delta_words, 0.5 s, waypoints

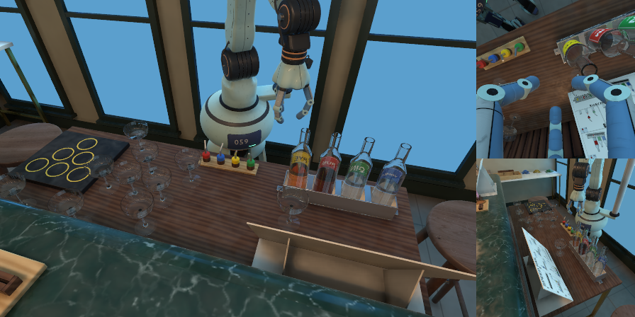R 132 416 688, 0 100 -1, 38 -1 -92, 50, tips 0 -33 147, 28 16 147, -29 16 147. Base. Camera 714, -1 64 76, 100 1 0

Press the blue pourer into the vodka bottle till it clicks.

R left 129 down 33 away 37 ccw 39 tipleft 1 open 1t500500500i500500500m500500500
